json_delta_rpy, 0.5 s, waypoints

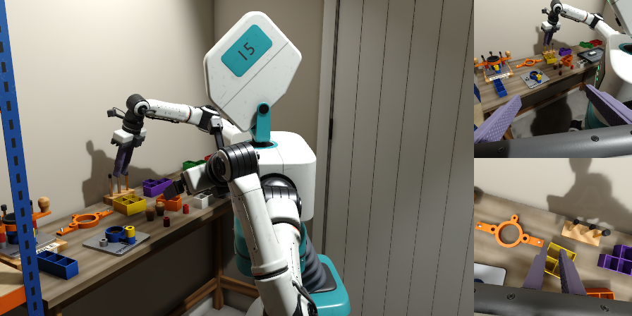R 523 -364 989, 31 -15 -94, -46 -89 -1, 23. L 237 232 1148, 32 -83 -46, -89 -43 16, 128. Base. Camera 199 1270 1515, -5 -96 -28, -100 5 0

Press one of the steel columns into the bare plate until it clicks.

{"right": {"position": {"x": 26.6, "y": -102.6, "z": -2.0}, "rotation": {"roll": -0.6, "pitch": 0.2, "yaw": -16.6}}, "left": {"position": {"x": 0.0, "y": -0.1, "z": -0.1}}}
